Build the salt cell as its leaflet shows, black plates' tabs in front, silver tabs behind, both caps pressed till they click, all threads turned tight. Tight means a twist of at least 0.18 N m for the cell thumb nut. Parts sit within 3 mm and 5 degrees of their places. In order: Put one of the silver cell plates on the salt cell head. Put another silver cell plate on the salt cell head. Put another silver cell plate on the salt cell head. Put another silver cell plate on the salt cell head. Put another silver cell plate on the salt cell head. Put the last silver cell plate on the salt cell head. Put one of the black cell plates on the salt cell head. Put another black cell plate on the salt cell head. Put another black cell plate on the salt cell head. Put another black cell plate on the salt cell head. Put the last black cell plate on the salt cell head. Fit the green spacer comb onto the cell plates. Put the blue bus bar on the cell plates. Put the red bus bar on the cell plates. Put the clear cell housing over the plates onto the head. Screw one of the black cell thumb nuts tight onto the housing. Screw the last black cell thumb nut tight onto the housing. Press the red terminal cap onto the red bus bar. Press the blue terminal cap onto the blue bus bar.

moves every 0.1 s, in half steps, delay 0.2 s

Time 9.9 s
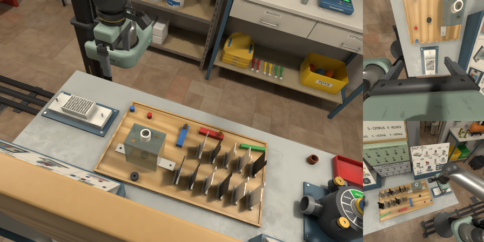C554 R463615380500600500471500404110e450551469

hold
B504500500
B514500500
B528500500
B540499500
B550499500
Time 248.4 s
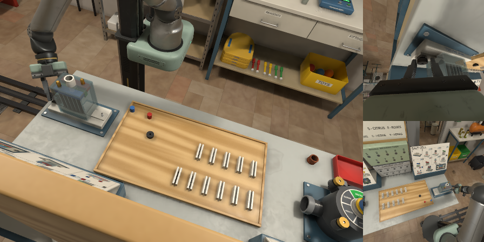C554 R401675387524573436594500535035e447564426

R503502505500396500500
R503500506500394500500
R503500506500392498500
R501500506500392498500
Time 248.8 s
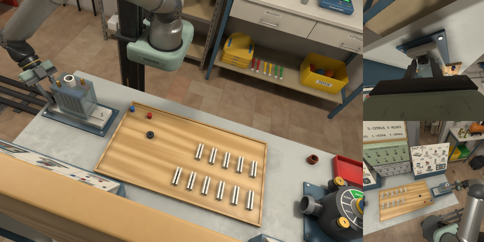C554 R402675388557573463553500585035e439576421

R501502506500394500500
R499500506500394500500
R499500504500394500500
R497502504500402500500
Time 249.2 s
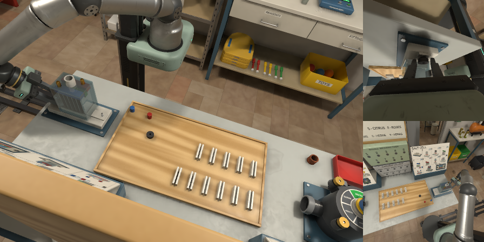C554 R402675390566573518474500596035e437591413

R497500504500426500500
R496500501500454502500
R498500502500478502500
hold
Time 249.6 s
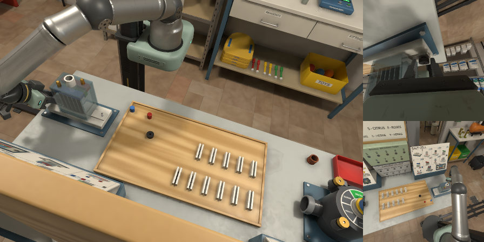C554 R402675391539573556417501556035e445594405

hold
R500500500500500500464
hold
hold
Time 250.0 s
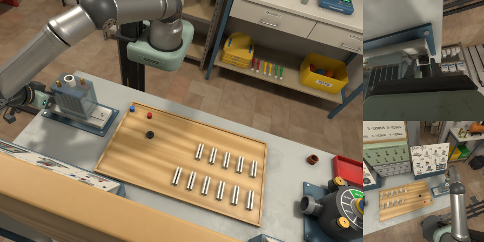C554 R401675391533573560412500548035e448593404

hold
hold
R502500498500510500500
R504500499500524500500
R505502497500546500500
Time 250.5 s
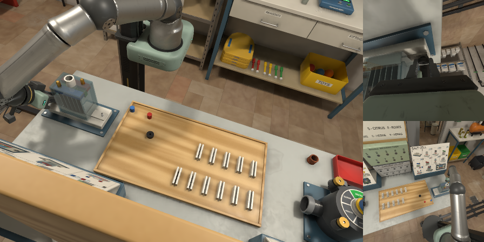C554 R401675391533573560412500547026e448593404

R506502497500570500500
R507502495500584500500
R507502495500590500500
R505502495500592500500e479468533
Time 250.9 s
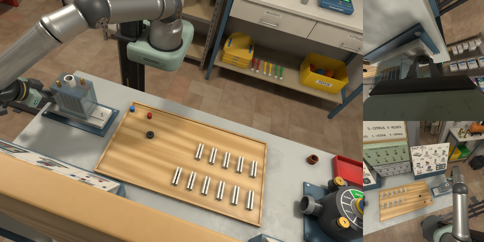C554 R402675391551573545433500575026e441594408

R505502495500594498500
R503502492500592498500
R501502494500592500500
R501502494500592500500
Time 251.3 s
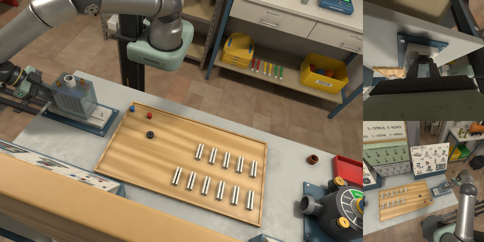C554 R402675389568573502498500600026e436588416

R499502494500592500500
R499502494500590500500
R499502496500588500500
R498502498500572500500
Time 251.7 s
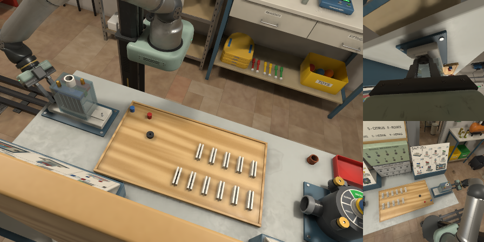C554 R402675388553573456564500577026e439574423

R500502500500550500500
R502502500502526500500
hold
hold
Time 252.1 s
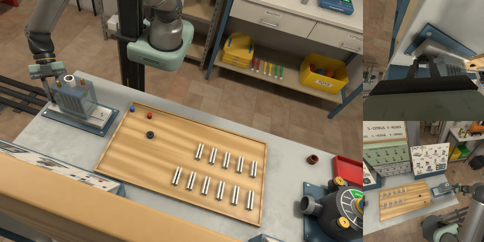C554 R401675387522572435595501532026e446563427

R502502500500500498510
R502502500500500498509
hold
hold
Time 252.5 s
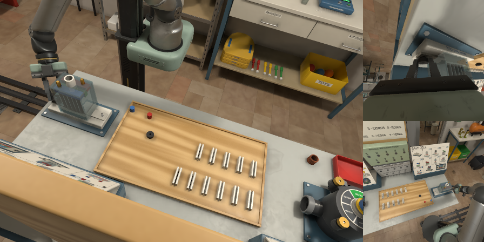C554 R401675387519573434596500528037e447563427

R502500500500496500500
R502500500500480500500
R502500500500460502500
R504500503500430500500
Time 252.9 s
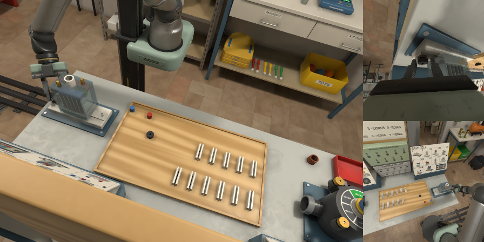C554 R401675387520573434596500529035e447563427

R506500503500406500500
R503502505500396500500e464574467
R503500506500394500500
R503500506502394500500
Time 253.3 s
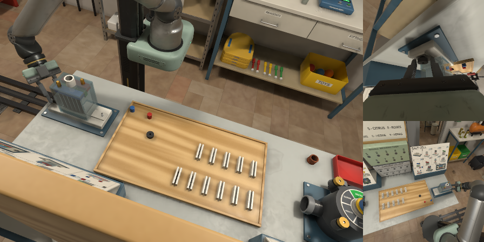C554 R402675388549573452569501572035e440572424

R501502508500392500500
R501502506500392500500
R499500506502394500500
R499500506500396500500
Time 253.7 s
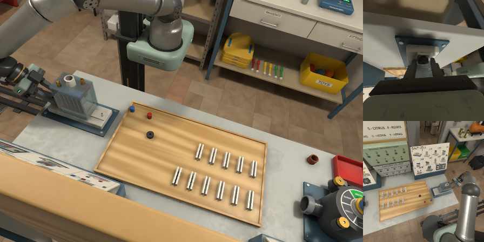C554 R403675389568573504494501600035e436588416

R497500504500402500500
R496500501500426500500
R498500500500454500500
R498500502500478500500
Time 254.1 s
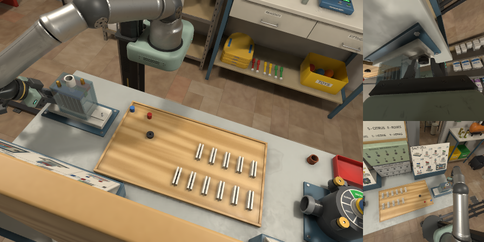C554 R402675391545573551425501566035e443594406

hold
hold
R500502500500500502464
hold
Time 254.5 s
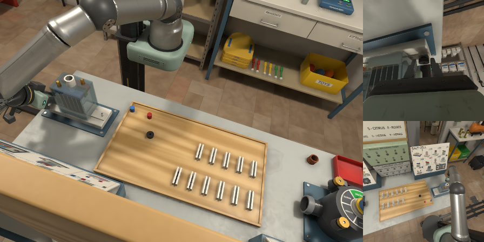C554 R401675391533573560412501548035e447593404

hold
R502500500
R502500500500504500500
R504500499500516500500
R504500499500532500500
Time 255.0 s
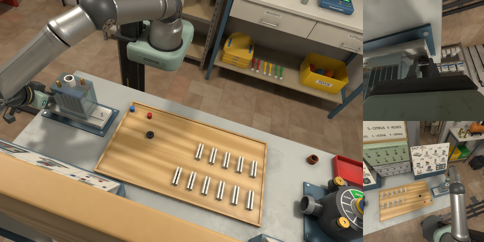C554 R401675391533573560412500548026e448593404

R506500497500558500500
R506502497500580500500
R507502495500590498500
R505502495500592498500
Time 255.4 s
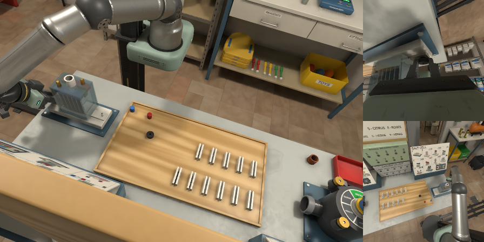C554 R402675391547573550427500569026e443594407

R505502495500592500500
R503502494500592500500
R503502494500592500500e506444531
R501502494500594500500
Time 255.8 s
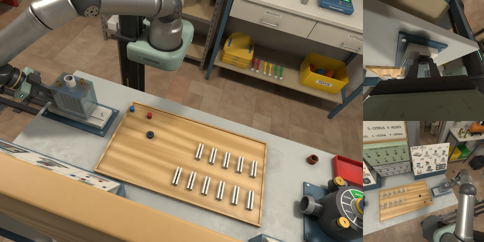C554 R402675389568573508488500599026e436589415

R501502494500594500500
R499502494500592500500
R499502496500590500500
R499502496500582500500
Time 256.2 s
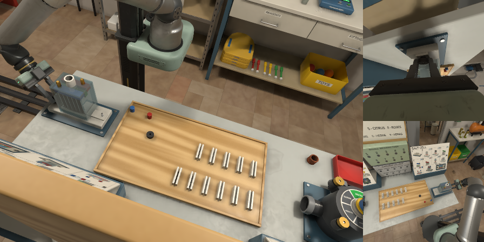C554 R402675388556573461557500582026e438576422

R500502498500562498500
R500502500500538498500
R502502500500518498500
hold
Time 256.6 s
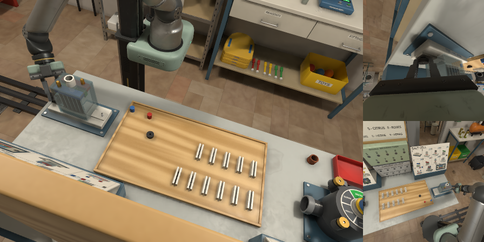C554 R401675387524573436593501536026e446564427

hold
R504502501500500498510
R504502501500500498509
R500500500
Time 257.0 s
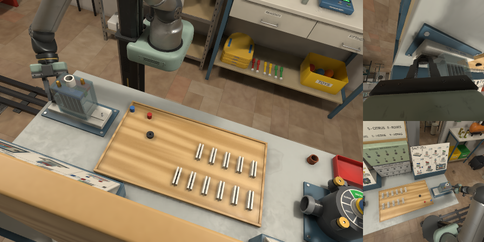C554 R401675387519573434596501528026e447563427

hold
R500500500500496500500
R502500500500480500500
R502500500500460500500
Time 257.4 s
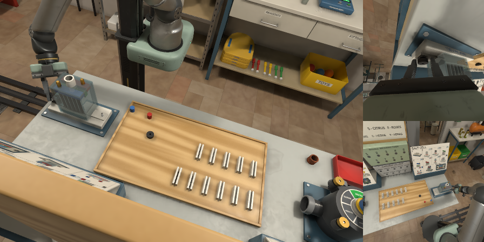C554 R401675387519573434596500528035e447563427

R504500501500432500500
R506500503500406500500
R503500505500396500500
R503500506500394500500
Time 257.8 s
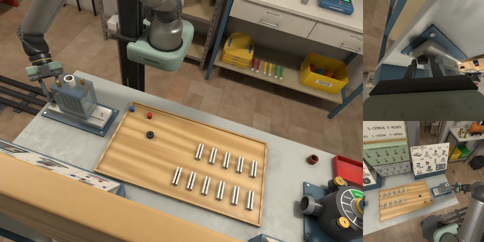C554 R402675387539573443582500557035e442568425

R503502506500392500500
R501502506500392500500e498572455
R501500506500394500500
R499500506500394500500
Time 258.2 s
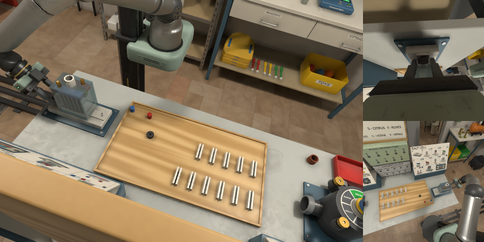C554 R402675389568573490514500599035e435584419

R497502506500396500500
R497500504502402500500
R498500502502426502500
R498500500500452502500
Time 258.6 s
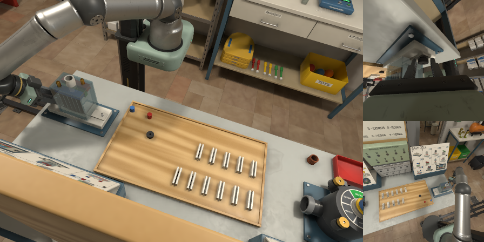C554 R402675390554573542438501578035e440595409

R498500502500478500500
R500500500500494500500
hold
hold
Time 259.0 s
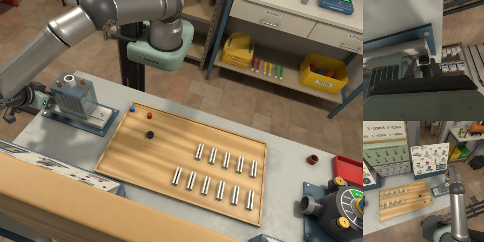C554 R402675391533573560412500548035e448593404

R500500500500500500464
hold
hold
R502500498
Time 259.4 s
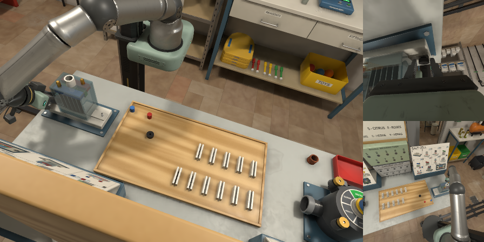C554 R401675391533573560412500547027e448593404

R502500498500504500500
R504500499500516500500
R504500499500532500500
R506500497500554500500
R506500497500574500500
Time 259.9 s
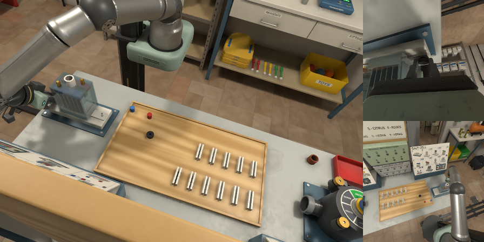C554 R401675391536573559414500552026e447594404

R507500495498586500500
R505500495498588500500
R505500495500586498500
R503500494500580498500
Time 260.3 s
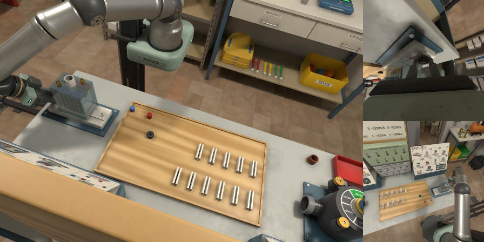C554 R402675390560573533452500588026e438594410

R503500496500560500500
R503500496500536500500
R502500498500516500500
hold
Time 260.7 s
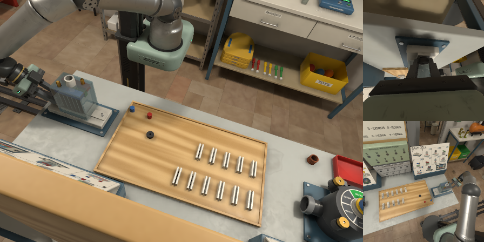C554 R402675389568573495507500600026e436586417

hold
R502500498500506500500
R502500498500512500500
R502500498500518500500
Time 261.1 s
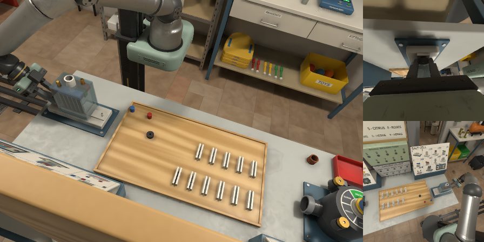C554 R402675389567573490515500599026e436584418

R502500498500524500500
R502500498500528500500
R502500498500530500500
R502500498500528500500
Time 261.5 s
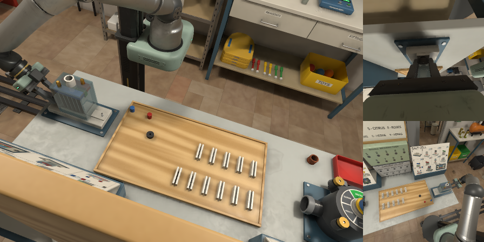C554 R402675389565573481528500596026e436582420

R502500498498528500500
R502500498498530500500
R502500498500530500500
R502500498500530500500
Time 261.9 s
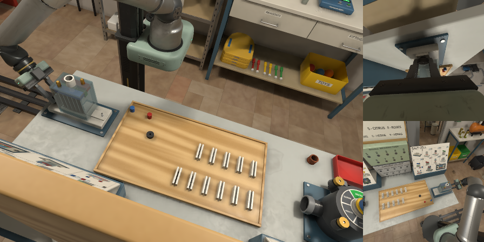C554 R402675388560573467549500587026e437577422

R502500498500530500500
R502500498500528500500
R502500500500530500500
R500500500500530500500e516482502
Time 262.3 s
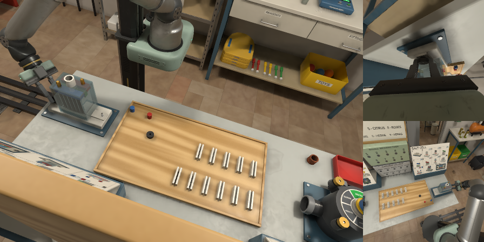C554 R402675388550573454567500574026e439573424

R502500500500528500500
R502500500500522500500
R502500500500516498500
R502500500500512498500
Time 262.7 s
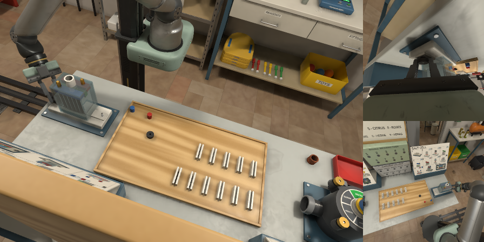C554 R401675388539573444581501558027e442569425

R502500502500512500500
R500500500500498500500
hold
hold
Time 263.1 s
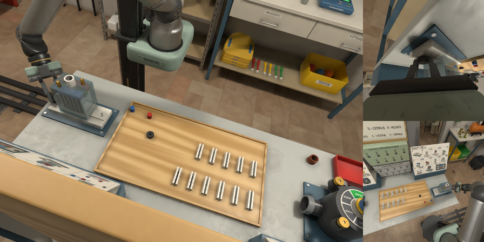C554 R401675387534573441586501550027e444567425

hold
hold
R500500500500498500510
R500500500500498500509
hold
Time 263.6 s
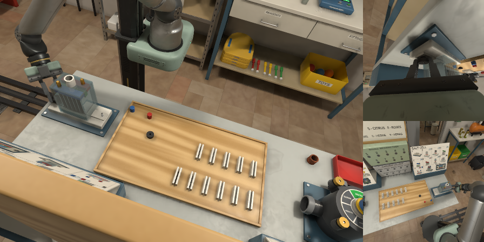C554 R401675387536573442585500553027e443568425

hold
R500496502
R500490500
R500482500
R500470500
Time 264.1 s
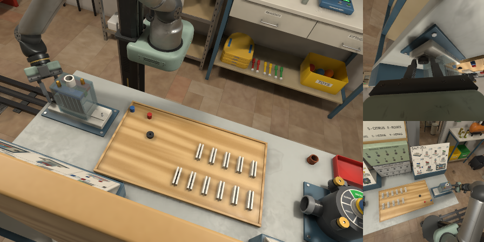C554 R401675387536573442585500553036e443567425

R500466500
R500474500
R502486500
hold
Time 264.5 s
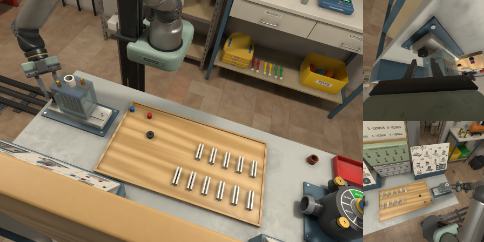C554 R401669387536573442585500553036e445564427

R500498500
hold
hold
R500500498
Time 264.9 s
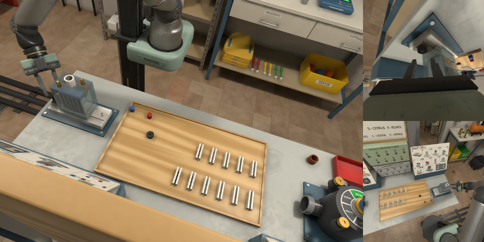C554 R402667387536573442585500553036e446563427

R502500498 B499500500
R506500497 B497500500
R510500497 B495501500
R513500496 B493501500
R517500496 B491499500
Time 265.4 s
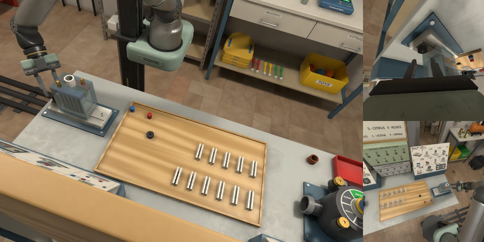C554 R402667387536573442585500553036e446563427

R519502493 B490500500
R521500493 B489501500
R523498495 B488500500
R524502489 B487500500
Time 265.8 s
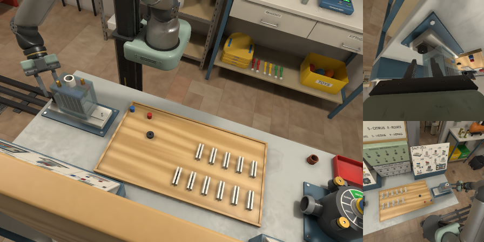C554 R402668387537573442585500553036e445561428

R527500492 B486500500
R529498492 B485500500
R530500490 B484500500
R529500492 B484501500
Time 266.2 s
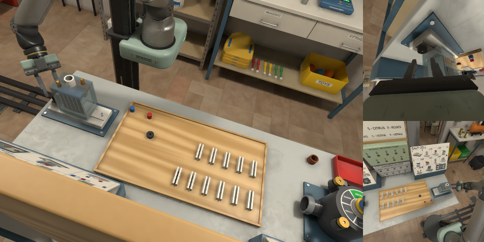C554 R402667387536573442585500553036e442559430

R530500490 B484501500
R532500490 B484500501
R530500490 B485500501
R529500492 B485500500
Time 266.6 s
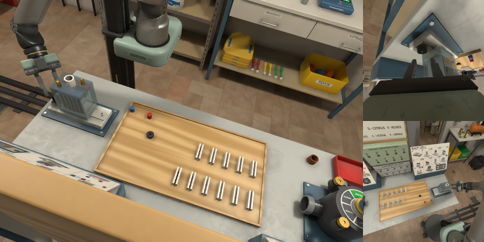C554 R402667388536573442585500553036e439557432

R527500492 B486500500
R523500491 B486500500
R525498493 B487500500
R523500493 B489501500
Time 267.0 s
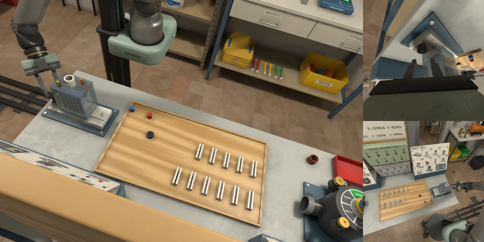C554 R402668387537573442585500553036e437555434

R519500495 B490501500
R517500494 B491499500
R513500494 B493500500
R511500495 B495501500
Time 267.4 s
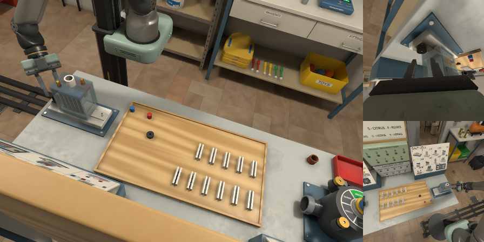C554 R402667388536573442585500553036e434553436

R508498501 B496500500
hold
R502500500
hold
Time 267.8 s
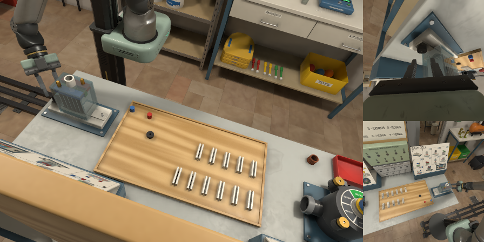C554 R402667387536573442585500553036e433553437

hold
hold
R500486500500500500508
R500470500
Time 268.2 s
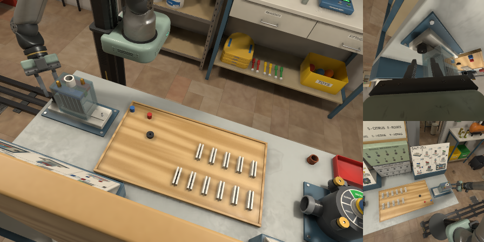C554 R402667387536573442585500553036e433553437

R500444500
R500420500
R500402500
R502396500500496500500
